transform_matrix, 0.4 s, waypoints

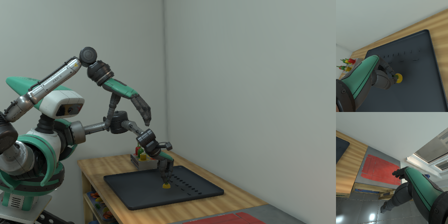R 459 -383 391, 0 0 -100, 100 0 0, 96, tips 15 -12 123, 21 106 124, 4 106 125, -13 107 122, -28 104 102. L 578 86 66, 0 0 -100, -64 -77 0, 0, tips 15 -36 124, 16 -55 125, 6 -44 69, -10 -41 61, -21 -40 55. Base. Camera 551 -1578 579, 3 99 -13, 100 -3 -3
right matrix: 0.000 1.000 0.000 0.459 1.000 0.000 0.002 -0.383 0.002 0.000 -1.000 0.391; gripper: 0.096; thumb: 0.015 -0.012 0.123; index: 0.021 0.106 0.124; middle: 0.004 0.106 0.125; ring: -0.013 0.107 0.122; little: -0.028 0.104 0.102
left matrix: 0.767 -0.641 0.001 0.578 -0.641 -0.767 0.000 0.086 0.001 -0.001 -1.000 0.066; gripper: 0.000; thumb: 0.015 -0.036 0.124; index: 0.016 -0.055 0.125; middle: 0.006 -0.044 0.069; ring: -0.010 -0.041 0.061; little: -0.021 -0.040 0.055
base: 0.000 0.000 0.000

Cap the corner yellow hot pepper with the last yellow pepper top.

right matrix: 0.000 1.000 -0.001 0.458 1.000 0.000 0.000 -0.382 0.000 -0.001 -1.000 0.392
left matrix: 0.767 -0.641 -0.001 0.551 -0.641 -0.767 0.000 0.188 -0.001 0.001 -1.000 0.090; gripper: 0.001; thumb: 0.015 -0.040 0.123; index: 0.017 -0.052 0.124; little: -0.022 -0.040 0.055
base: 0.000 0.000 -0.001
